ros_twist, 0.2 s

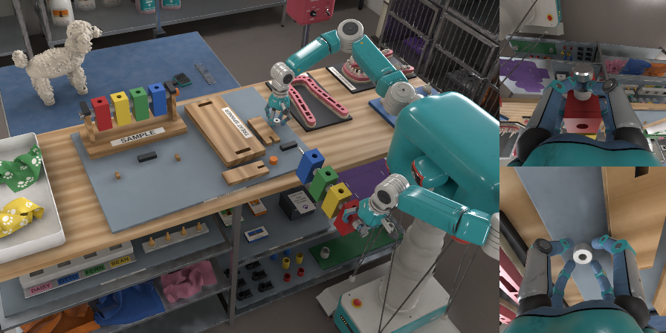R 340 -587 30, 0 0 -100, 52 -86 0, 39, tips 0 -27 123, 27 0 123, 0 26 123, -26 0 123. L 425 52 133, 3 -29 -96, 65 73 -21, 36, tips 0 9 121, 10 0 123, 0 -40 123, -39 0 122. Base. Camera 1200 731 1256, -36 -63 -69, -89 45 6

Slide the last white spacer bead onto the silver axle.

right_twist: {linear: {x: -0.001, y: 0.002, z: -0.015}, angular: {x: 0.00, y: 0.00, z: 0.00}}
right_gripper: {position: 0.040}
right_thumb: {thumb_x: 0.000, thumb_y: 0.000, thumb_z: 0.000}
right_index: {index_x: 0.000, index_y: 0.000, index_z: 0.000}
right_middle: {middle_x: 0.000, middle_y: 0.000, middle_z: 0.000}
right_ring: {ring_x: 0.000, ring_y: 0.000, ring_z: 0.000}
left_twist: {linear: {x: 0.000, y: 0.000, z: 0.000}, angular: {x: 0.00, y: 0.00, z: 0.00}}
left_gripper: {position: 0.021}
left_thumb: {thumb_x: 0.000, thumb_y: 0.000, thumb_z: 0.000}
left_index: {index_x: 0.000, index_y: 0.000, index_z: 0.000}
left_middle: {middle_x: 0.000, middle_y: 0.000, middle_z: 0.000}
left_ring: {ring_x: 0.000, ring_y: 0.000, ring_z: 0.000}
cmd_vel: {linear: {x: 0.000, y: 0.000}, angular: {z: 0.00}}
